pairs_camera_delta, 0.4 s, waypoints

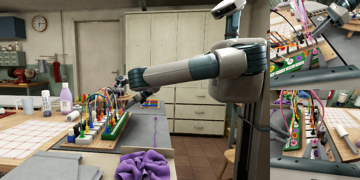R -185 115 1255, -30 73 -61, -92 -6 38, 22. L -67 126 1200, -72 58 39, 38 -14 91, 22. Base. Camera 387, 0 -99 -16

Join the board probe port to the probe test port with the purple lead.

R: position x=+93 y=-36 z=+17 rotation rx=+20.0 ry=-2.6 rz=-8.1 | L: position x=+69 y=-12 z=-126 rotation rx=-11.0 ry=+20.4 rz=-15.6 | base forward=+0 left=+0 turn_left=+0.0
